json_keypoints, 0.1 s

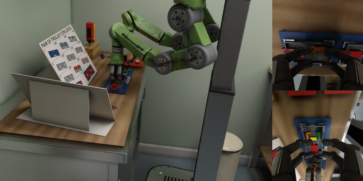R 418 -111 76, -2 20 -98, -99 -16 -2, 21, tips 18 -19 130, 18 19 131, -18 19 131, -18 -18 131. L 407 56 41, -2 -1 -100, 18 -98 1, 31, tips 18 23 131, 18 -24 130, -18 -20 129, -18 20 129. Base. Camera -38 1408 621, 22 -88 -41, -96 -27 6
{"right": {"points": [419.7, -135.2, 193.3, 438.2, -107.3, 76.2, 397.3, -113.9, 75.5], "thumb": [18.5, -18.9, 130.4], "index": [18.4, 18.6, 130.5], "middle": [-18.4, 18.6, 130.9], "ring": [-18.4, -18.4, 130.8]}, "left": {"points": [409.8, 57.2, 161.2, 411.7, 30.7, 41.4, 402.6, 81.3, 41.1], "thumb": [18.4, 23.4, 131.0], "index": [18.4, -24.0, 130.4], "middle": [-18.4, -19.8, 128.9], "ring": [-18.4, 19.8, 129.3]}, "base": [0.0, 0.0, 0.000]}

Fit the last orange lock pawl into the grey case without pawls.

{"right": {"points": [420.3, -135.2, 193.0, 438.7, -107.4, 75.9, 397.8, -113.9, 75.3], "thumb": [18.5, -18.8, 130.4], "index": [18.4, 18.5, 130.6], "middle": [-18.4, 18.7, 130.8], "ring": [-18.4, -17.9, 130.7]}, "left": {"points": [411.9, 57.0, 156.6, 411.6, 37.9, 36.7, 404.8, 73.8, 36.6], "thumb": [18.4, 20.4, 129.9], "index": [18.4, -19.9, 128.6], "middle": [-18.4, -20.1, 129.0], "ring": [-18.4, 19.4, 129.0]}, "base": [0.0, 0.1, 0.000]}
